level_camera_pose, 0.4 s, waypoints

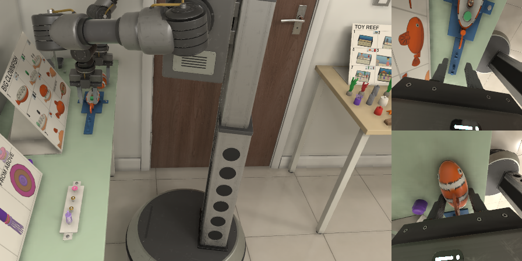R -343 874 1481, 3 97 -26, 99 0 12, 52. L -329 797 1201, -1 100 2, 99 0 12, 40. Base. Camera 892, 6 60 80, 100 -9 0
R414719620503597474599500512052 L418699550499600502599500512040 B500500500

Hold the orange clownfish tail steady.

R414719620503597475599500512049 L418699549500600500599500512040
